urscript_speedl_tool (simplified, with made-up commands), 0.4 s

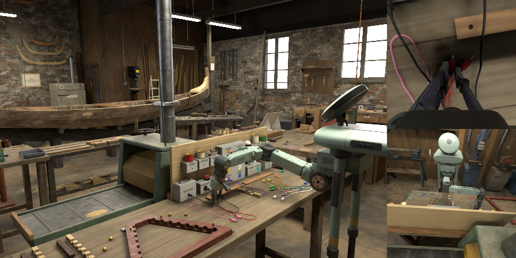R 118 675 1598, -12 97 20, 83 -1 56, 13. Base. Camera 698, 0 16 99, 100 2 0

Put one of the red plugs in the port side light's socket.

speedl(in_tool([0.042, -0.008, -0.128, 0.00, 0.00, 0.00]), a=5)
rq_move(239)
set_base([0.000, 0.000, 0.000])
